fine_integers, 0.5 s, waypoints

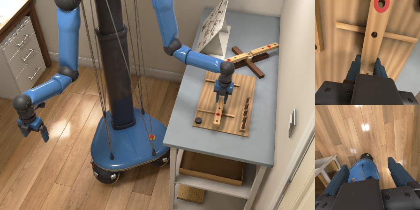R 378 -513 950, 0 0 -100, -62 -79 0, 94. L 410 436 855, -1 0 -100, -59 -81 1, 31. Base. Camera 1509 -333 2229, -64 23 -73, 36 93 -1
37778,-51264,95004,29684,-10217,18,9400,41045,43579,85500,29837,-9704,-88,3136,0,0,0

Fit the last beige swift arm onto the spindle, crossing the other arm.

37750,-51277,95009,29688,-10217,24,9400,39240,48047,94194,30217,-8520,-49,0,-1,1,3
